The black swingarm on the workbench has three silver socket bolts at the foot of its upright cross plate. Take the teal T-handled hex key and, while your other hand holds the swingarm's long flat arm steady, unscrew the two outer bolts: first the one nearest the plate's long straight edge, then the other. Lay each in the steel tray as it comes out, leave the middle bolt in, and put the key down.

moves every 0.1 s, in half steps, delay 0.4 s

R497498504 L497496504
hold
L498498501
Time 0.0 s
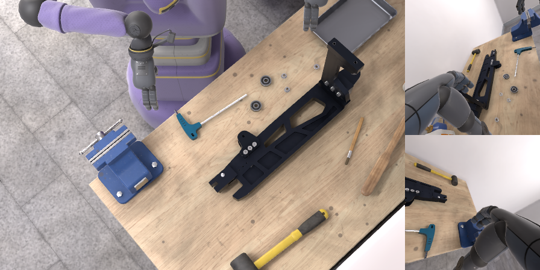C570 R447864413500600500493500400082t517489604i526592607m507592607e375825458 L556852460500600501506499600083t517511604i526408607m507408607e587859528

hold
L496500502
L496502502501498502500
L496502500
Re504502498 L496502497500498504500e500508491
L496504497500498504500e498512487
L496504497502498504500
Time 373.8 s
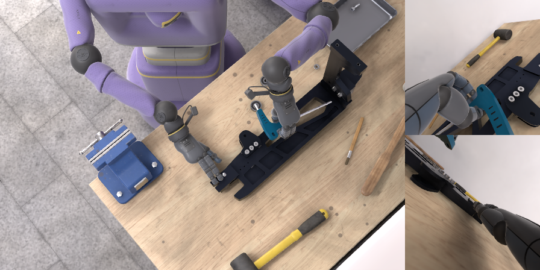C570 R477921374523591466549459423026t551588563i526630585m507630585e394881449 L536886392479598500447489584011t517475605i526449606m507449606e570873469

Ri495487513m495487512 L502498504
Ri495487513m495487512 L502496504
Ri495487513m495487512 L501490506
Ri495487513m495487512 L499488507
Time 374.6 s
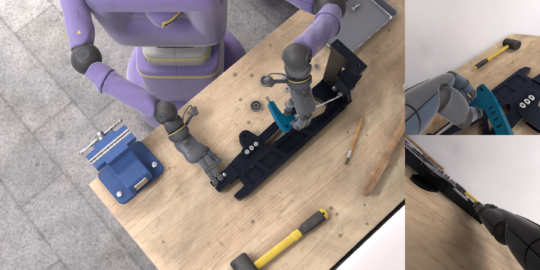C570 R477921374523591466549459423026t551588563i526630585m507630585e394881449 L540881394472596496446488583011t517475605i526449606m507449606e574872475

Ri495487513m495487513 L497518488510494489500
Ri495486513m495487513 L498526486513492485500
Ri495486513m495487513 L499532485512492483500
Ri495486513m495487513 L500532487512492483500
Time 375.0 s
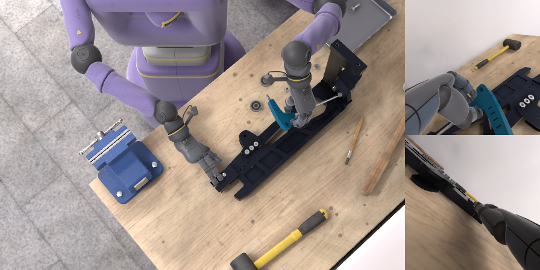C570 R477921374523591466549459423026t551588563i526630584m507630584e394881449 L540881394474597496445488583011t517475605i526449606m507449606e573872474

Ri495486513m495487513 L500532496510498484500e490498487
Ri495486513m495487512 L497528504507504486500e496500495
Ri495486513m495487512 L499514507
Ri495487513m495487512
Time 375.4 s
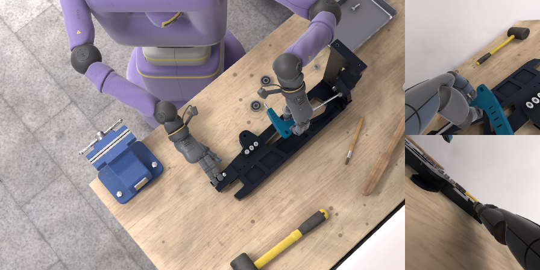C570 R477921374523591466549459423026t551588563i526630585m507630585e394881449 L540888391485599504439488578011t517475605i526449606m507449606e569873468

Ri495487512m495487512 L504500503
Ri495487512m495488512 L504500503
Ri495487513m495487512 L501500502
Ri495487513m495487512 L495498498
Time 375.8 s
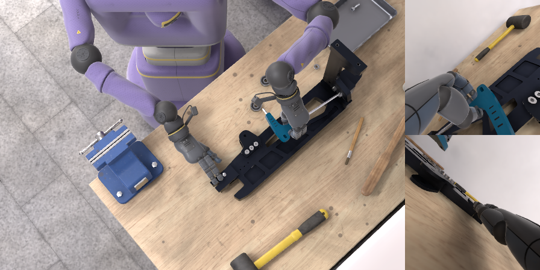C570 R477921374523591466549459423026t551588563i526630585m507630585e394881449 L539892391492599507440489579011t517475605i526449606m507449606e568873467

Ri495487513m495488512 L491494495499500503500
Ri495487513m495487512 L492474502491504513500
Ri495487513m495487512 L499458512483508524500
Ri495487513m495487512 L506454517482508526500
Ri495487513m495487512 L508464516486506522500
Ri495487513m495487512 L505478511493502512500
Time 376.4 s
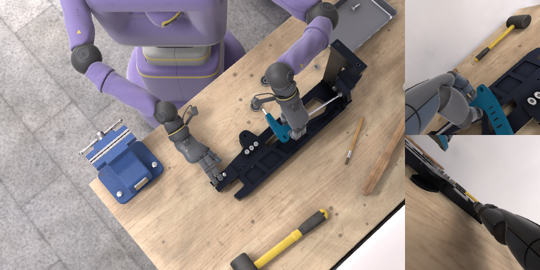C570 R477921374523591466549459423026t551588563i526630584m507630584e394881449 L538891390490599506440489579011t517475605i526449606m507449606e568873467

Ri495487513m495487512 L503490507
Ri495487513m495487512
Ri495486513m495487512 L502496504
Ri495486513m495487512 L501494506
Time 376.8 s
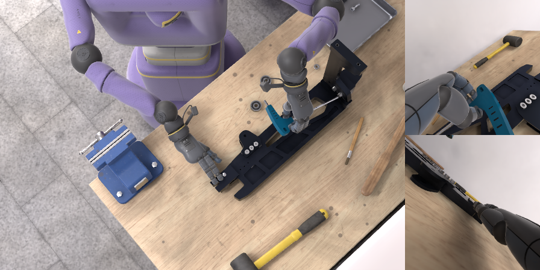C570 R477921374523591466549459423026t551588563i526630584m507630584e394881449 L540883393473596495446488583011t517475605i526449606m507449606e573872474

Ri495487513m495487512 L501490506
Ri495487513m495487512 L500488504t504463481i500524485m500515492
Ri495487513m495488512 L501488502
Ri495487513m495487512 L499494498501500497500
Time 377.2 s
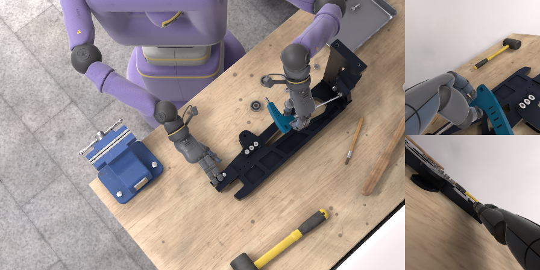C570 R477921374523591466549459423026t551588563i526630585m507630585e394881449 L540882394473596496446488583011t517475605i526449606m507449606e574872475

Ri495487513m495487513 L497504495505498496500
Ri495486513m495487513 L496516491508494489500
Ri495486513m495487513 L496526486513492485500
Ri495486513m495487513 L499532485514490482500
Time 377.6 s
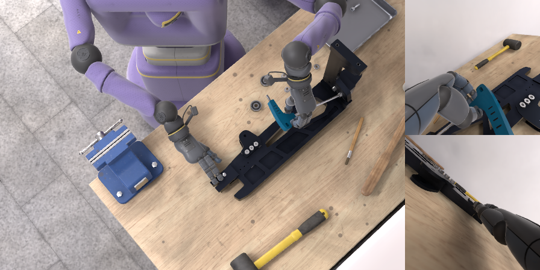C570 R477921374523591466549459423026t551588563i526630584m507630584e394881449 L541881394473596496446488583011t517475605i526449606m507449606e574872474

Ri495486513m495487513 L500534487512492483500
Ri495486513m495487513 L496532497508498485500
Ri495486513m495487513 L494528505507504486500
Ri495486513m495487513 L496516506
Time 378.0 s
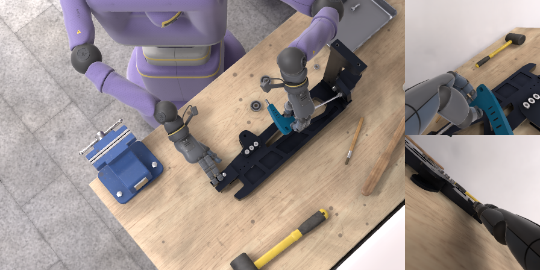C570 R477921374523591466549459423026t551588563i526630584m507630584e394881449 L540886391482598502440487579011t517475605i526449606m507449606e570872469

Ri495486513m495487513 L500504504
Ri495486513m495487513
Ri495486513m495487513
Ri495486513m495487513 L501498502
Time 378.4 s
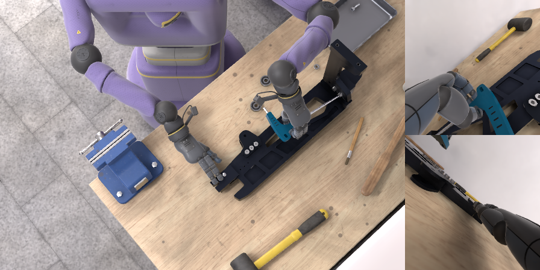C570 R477921374523591466549459423026t551588563i526630584m507630584e394881449 L539892391491599507440489579011t517475605i526449606m507449606e568874467

Ri495486513m495487513 L495498498
Ri495486513m495487513 L491494495499500503500
Ri495486513m495487513 L492474502494506516500
Ri495486513m495487513 L498456510491510527500
Ri495486513m495486513 L506454517490510529500
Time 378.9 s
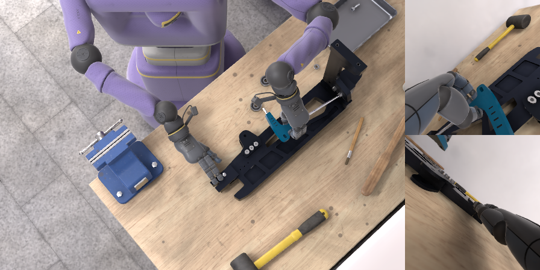C570 R477921374523591466549459423026t551588563i526630584m507630584e394881449 L539892391491599507440489579011t517475605i526449606m507449606e568874467

Ri495486513m495486513 L508464516491508524500
Ri495486513m495487513 L506480513495504513500
Ri495486513m495487512 L503492507
Ri495486513m495487512 L502496504
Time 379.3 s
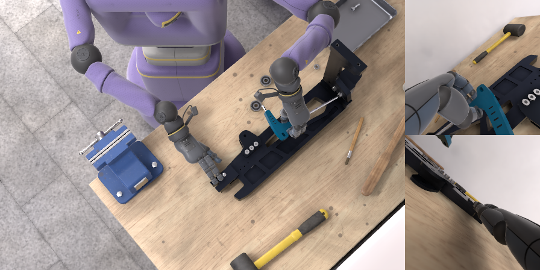C570 R477921374523591466549459423026t551588563i526630584m507630584e394881449 L538886392479598503445485582011t517475605i526449606m507449606e571873470

Ri495486513m495487512 L500494504
Ri495486513m495487512 L500492504
Ri495487513m495487512 L500490504
Ri495487513m495487512 L500488504
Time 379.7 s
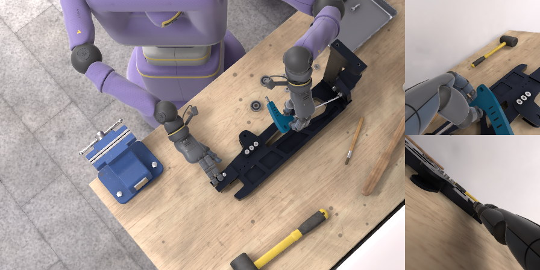C570 R477921374523591466549459423026t551588563i526629585m507629585e394881449 L540883394470596501448483584011t517475605i526449606m507449606e573873473

Ri495487513m495488512 L500488504e500490500
Ri495487513m495487512 L500494500502500499500
Ri495486513m495487513 L498504496505496496500
Ri495487513m495487512 L497518488508494489500
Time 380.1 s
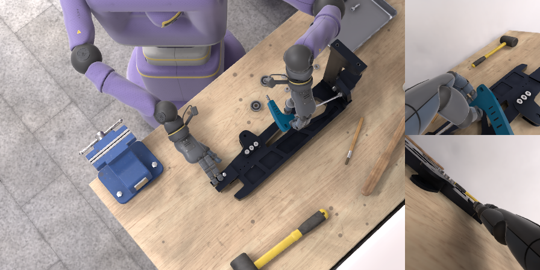C570 R477921374523591466549459423026t551588563i526629585m507629585e394881449 L540882394470596501448483584011t517475605i526449606m507449606e573872473

Ri495487513m495487512 L497528484513492485500
Ri495487513m495487512 L499532485515490484500
Ri495487513m495487512 L501532488512492483500
Ri495487513m495487512 L497530495508496485500
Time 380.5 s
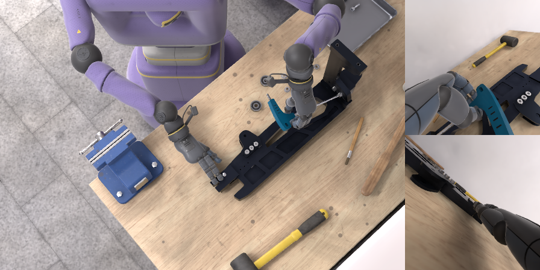C570 R477921374523591466549459423026t551588563i526630585m507630585e394881449 L540882394472596503447482583011t517475605i526449606m507449606e572871471

Ri495487513m495487512 L495526503505500487500
Ri495487513m495487512 L498516505502502490500
Ri495487513m495487512
Ri495487513m495487512
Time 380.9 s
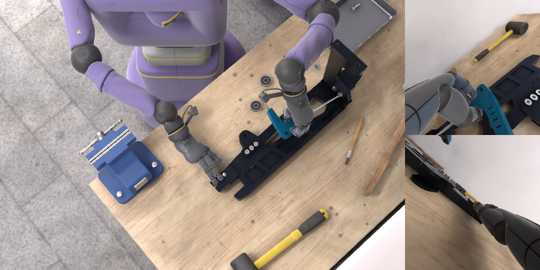C570 R477921374523591466549459423026t551588563i526630585m507630585e394881449 L540889391483598510440482578011t517475605i526449606m507449606e568872466

Ri495487513m495487512
Ri495487513m495487512 L501498502
Ri495487513m495487512 L495498498
Ri495487513m495487512 L489492496497500504500
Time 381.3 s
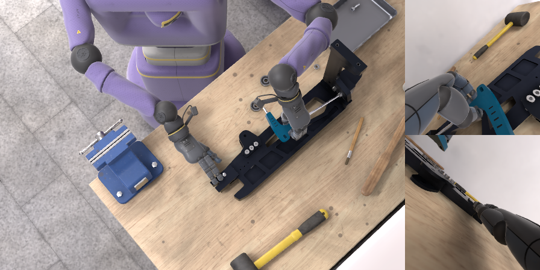C570 R477921374523591466549459423026t551588563i526630585m507630585e394881449 L539892391489599512440484579011t517475605i526449606m507449606e567873466

Ri495487513m495487512 L490474502485504511500
Ri495487513m495487512 L497458512475506516500
Ri495487513m495487512 L506454522473506517500
Ri495487513m495487512 L506462522478506515500
Ri495487513m495487512 L504480514487504510500
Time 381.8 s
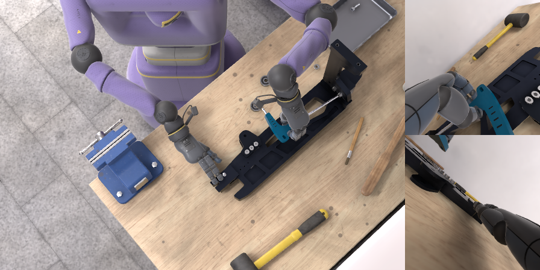C570 R477921374523591466549459423026t551588563i526630585m507630585e394881449 L538890390485599508442485580011t517475605i526449606m507449606e568873467

Ri495487513m495487512 L503492505
Ri495487513m495487512 L501496502
Ri495487513m495487512 L500494504
Ri495487513m495487512 L501492506
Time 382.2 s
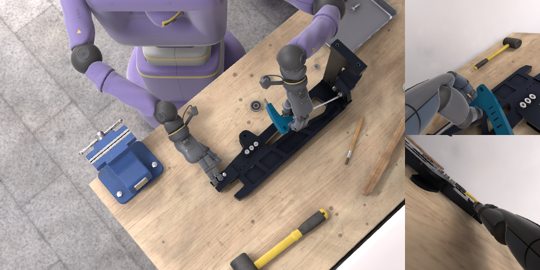C570 R477921374523591466549459423026t551588563i526630585m507630585e394881449 L539883394475597493446492584011t517475605i526449606m507449606e574873475

Ri495487513m495487512 L501490506
Ri495487513m495487512 L500488504
Ri495487512m495487512 L499488503
Ri495487512m495487512
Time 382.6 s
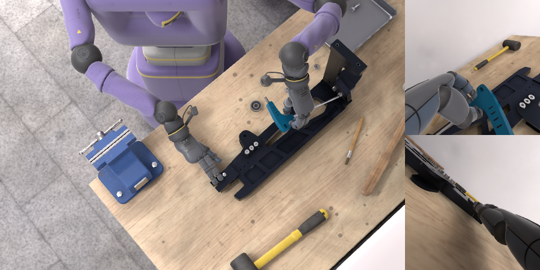C570 R477921374523591466549459423026t551588563i526630585m507630585e394881449 L540882395474596493446492584011t517475605i526449606m507449606e575873476

Ri495487512m495487512
Ri495487513m495487512
Ri495486513m495487512
Ri495486513m495487512
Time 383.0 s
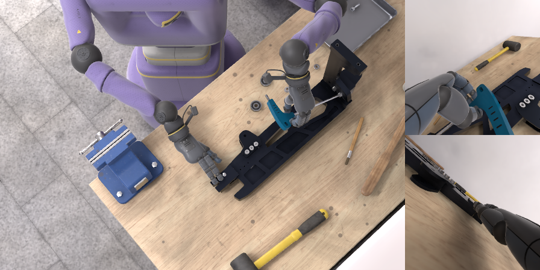C570 R477921374523591466549459423026t551588563i526630585m507630585e394881449 L540881395474596493446492584011t517475605i526449606m507449606e575872476

Ri495486513m495487513 L497504499
Ri495486513m495487513 L496510500
Ri495486513m495487513 L496506502
Ri495486513m495487513 L499496503
Ri495487513m495487513 L500490504
Ri495487513m495487513 L500490504
Ri495487513m495487513 L498496501501498497500
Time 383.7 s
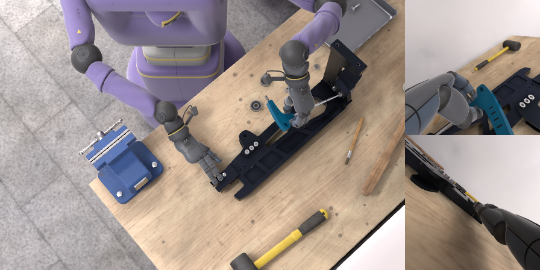C570 R477921374523591466549459423026t551588563i526630585m507630585e394881449 L539882395474596493446492584011t517475605i526449606m507449606e575873476

Ri495486513m495487513 L498506496504496494500
Ri495486513m495487512 L497518488508494489500
Ri495486513m495487512 L499526483513492485500
Ri495487513m495487512 L502532481513490485500
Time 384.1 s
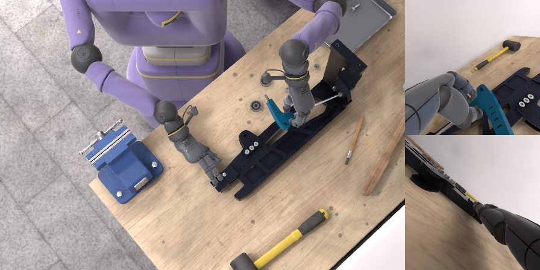C570 R477921374523591466549459423026t551588563i526630585m507630585e394881449 L540881395475597493445492583011t517475605i526449606m507449606e574872475

Ri495487513m495487512 L502532486513492485500
Ri495487513m495488512 L498532496510498484500e488500484
Ri495487513m495487512 L495526504506502484500i500524486m500515493
Ri495486513m495487513 L498514505
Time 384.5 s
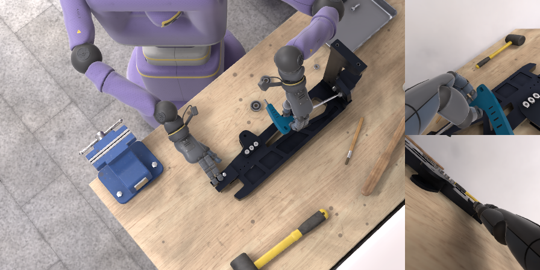C570 R477921374523591466549459423026t551588563i526629585m507629585e394881449 L540886392483599499441491580011t517475605i526449606m507449606e570873470

Ri495486513m495487513 L502504504
Ri495486513m495487513
Ri495486513m495487513
Ri495486513m495487513
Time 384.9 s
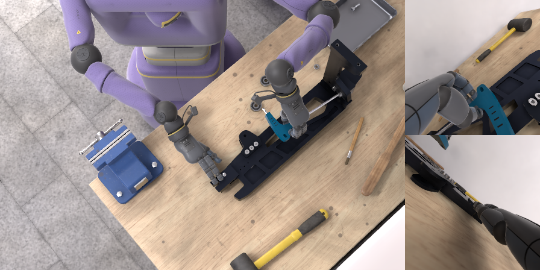C570 R477921374523591466549459423026t551588563i526630584m507630584e394881449 L539892391494600504439493579011t517475605i526449606m507449606e569873468

Ri495486513m495487513 L498498501
Ri495486513m495487513 L495498498
Ri495486513m495487513 L489498492
Ri495486513m495487513 L483498488503502501500
Ri495486513m495487513 L478500486505502502500
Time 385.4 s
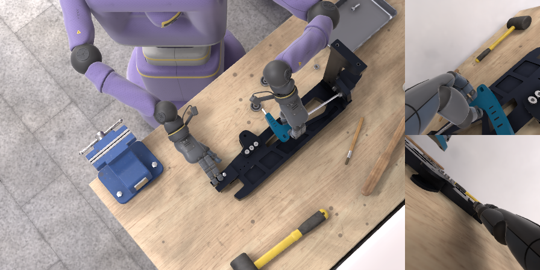C570 R477921374523591466549459423026t551588563i526630584m507630584e394881449 L539892391494600504439493579011t517475605i526449606m507449606e569873468

Ri495486513m495487513 L478500486507504501500
Ri495486513m495487513 L481500489
Ri495486513m495487513 L488498493504502500500
Ri495486513m495487513 L492498497
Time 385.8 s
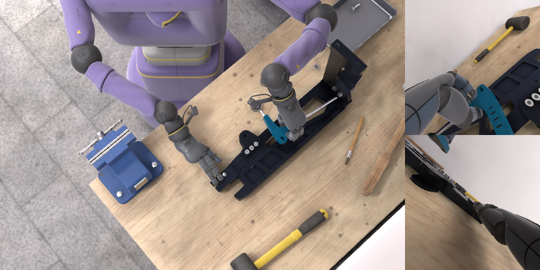C570 R477921374523591466549459423026t551588563i526630585m507630585e394881449 L536892389493600506440491579011t517475605i526449606m507449606e566873464

Ri495486513m495487513
Ri495486513m495487513
Ri495486513m495487513
Ri495486513m495487513 L502494504497500504500
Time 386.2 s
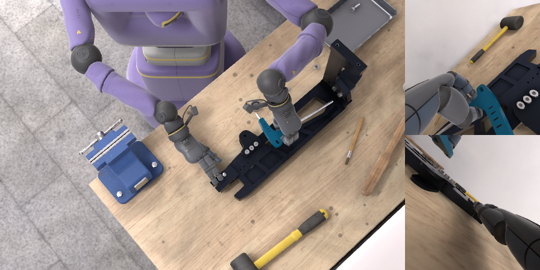C570 R477921374523591466549459423026t551588563i526630584m507630584e394881449 L534893387493599510441488580011t517475605i526449606m507449606e563873462

Ri495486513m495487513 L510476513491502513500
Ri495486513m495486513 L522460523484502523500
Ri495486513m495486513 L527452529480504527500
Ri495486513m495487513 L526456527481504525500
Ri495486513m495487512 L516472519490502516500
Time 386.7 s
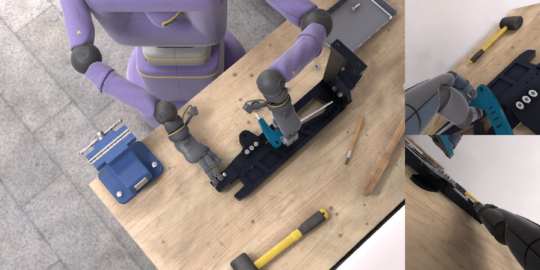C570 R477921374523591466549459423026t551588563i526630584m507630584e394881449 L534891388489599507442488581011t517475605i526449606m507449606e565873464

Ri495486513m495487512 L506490508
Ri495486513m495487512 L502496504
Ri495486513m495487512 L503496505
Ri495487513m495487512 L503496505
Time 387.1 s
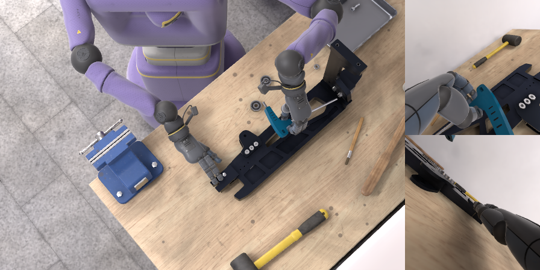C570 R477921374523591466549459423026t551588563i526629585m507629585e394881449 L539883393474596496446489583011t517475605i526449606m507449606e573873474

Ri495487513m495487512 L502496504
Ri495487512m495488512 L500494504
Ri495487513m495487512 L499490507
Ri495487513m495487512 L498488505
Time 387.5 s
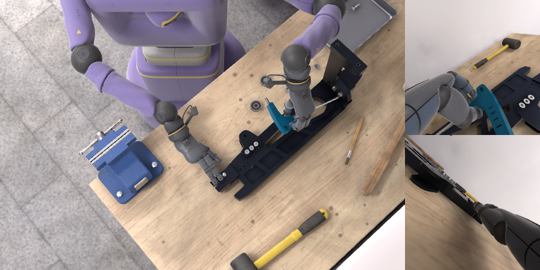C570 R477921374523591466549459423026t551588563i526629585m507629585e394881449 L540883394472596496446488583011t517475605i526449606m507449606e574873474

Ri495487513m495487512 L499490503
Ri495487513m495487512 L497496499501498497500
Ri495487513m495487512 L497504495504496494500
Ri495487513m495487512 L497516488508494489500
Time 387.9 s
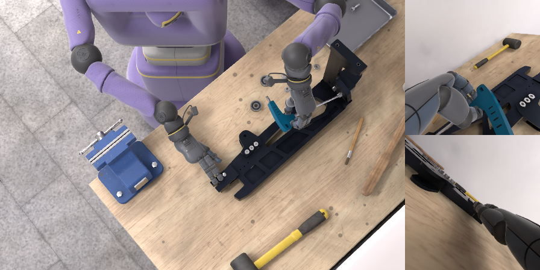C570 R477921374523591466549459423026t551588563i526630585m507630585e394881449 L540882395472596496446488583011t517475605i526449606m507449606e574872475

Ri495487513m495487512 L498528486513492485500
Ri495487513m495487512 L498532486514492482500
Ri495487513m495487512 L498532487512492483500
Ri495487513m495487513 L496530495508498485500
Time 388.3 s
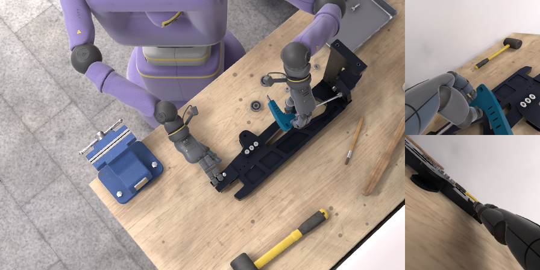C570 R477921374523591466549459423026t551588563i526630585m507630585e394881449 L540882394475597497444488582011t517475605i526449606m507449606e572872472

Ri495487513m494487513 L493526503507502486500
Ri495487513m494487513 L494514505
Ri495486513m494487513 L497504504501502497500
Ri495487513m494487512
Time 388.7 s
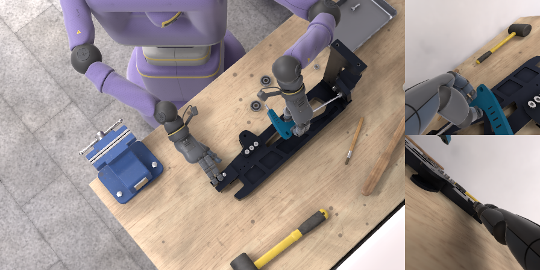C570 R477921374523591466549459423026t551588563i526630585m507630585e394881449 L540889391487599505439488578011t517475605i526449606m507449606e568874467

Ri495486513m494487512
Ri495486513m494487512 L499498503496500497500
Ri495487513m494487512 L497504504489500490500
Ri495487513m494487512 L495506504475498481500e516502519
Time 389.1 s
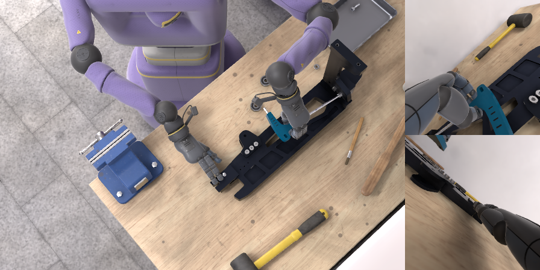C570 R477921374523591466549459423026t551588563i526630585m507630585e394881449 L540892391492599507439489579011t517475605i526449606m507449606e568874467

Ri495487513m494488512 L497500504456494472500
Ri495487513m494487512 L499490503442490466500
Ri495486513m494487513 L501490502434488463500
Ri495486513m494487513 L500492500433486461500
